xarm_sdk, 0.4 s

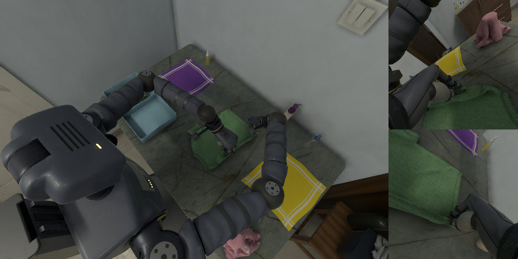R 672 -101 38, -1 -24 -97, 28 93 -23, 0, tips 14 41 125, 22 51 126, 4 51 125, -13 47 122, -28 49 110. L 468 -93 93, 2 -19 -98, -17 97 -19, 0, tips 15 -41 125, 21 -53 126, 4 -51 125, -12 -47 122, -27 -49 110. Base. Camera 190 -210 876, 27 35 -90, 76 -65 -2
right.set_servo_cartesian([672.4, -101.0, 38.3, -166.6, 3.5, 163.8])
right.set_gripper_position(0)
right.move_thumb(13.8, 41.1, 125.1)
right.move_index(21.8, 50.9, 125.9)
right.move_middle(4.5, 51.2, 125.4)
right.move_ring(-12.6, 46.8, 122.0)
right.move_little(-27.8, 48.9, 109.7)
left.set_servo_cartesian([468.1, -93.1, 92.8, -168.9, -0.5, -170.3])
left.set_gripper_position(0)
left.move_thumb(14.7, -41.2, 124.9)
left.move_index(21.4, -52.6, 126.3)
left.move_middle(4.1, -50.7, 125.2)
left.move_ring(-12.5, -47.0, 121.9)
left.move_little(-27.1, -49.0, 109.6)
base.move(0.0, 0.0, 0.0)

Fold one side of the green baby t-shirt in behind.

right.set_servo_cartesian([671.9, -91.6, 37.5, -162.8, 4.0, 165.0])
right.move_thumb(21.5, 85.1, 97.7)
right.move_index(17.8, 25.1, 112.1)
right.move_middle(4.7, 38.8, 118.6)
right.move_ring(-12.6, 46.7, 122.0)
right.move_little(-27.8, 49.8, 109.6)
left.set_servo_cartesian([468.2, -57.0, 83.6, -165.9, 0.1, -175.0])
left.move_thumb(21.7, -85.0, 97.6)
left.move_index(18.5, -26.3, 112.9)
left.move_middle(4.7, -39.2, 117.9)
left.move_ring(-12.5, -46.9, 121.9)
